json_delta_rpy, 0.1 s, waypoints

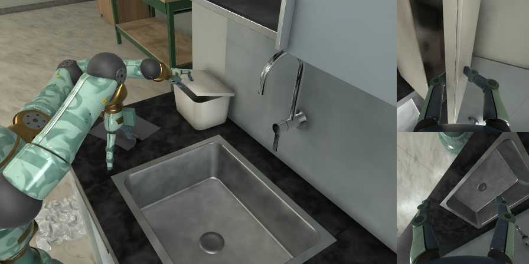R 354 59 467, 0 0 -100, 0 100 0, 83, tips 0 -50 96, 0 49 97. L 362 612 332, 61 62 -50, 35 35 87, 0, tips 0 4 95, 0 -4 96. Camera 628 -431 912, -18 78 -60, 97 22 0

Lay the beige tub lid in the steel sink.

{"right": {"position": {"x": 0.1, "y": 0.6, "z": 0.1}, "rotation": {"roll": 0.1, "pitch": -0.1, "yaw": 0.0}}, "left": {"position": {"x": -0.2, "y": 0.0, "z": 19.2}, "rotation": {"roll": -0.4, "pitch": -0.1, "yaw": -0.5}, "thumb": {"thumb_x": 0.0, "thumb_y": -16.4, "thumb_z": -10.2}, "index": {"index_x": 0.0, "index_y": 26.1, "index_z": -20.0}}}
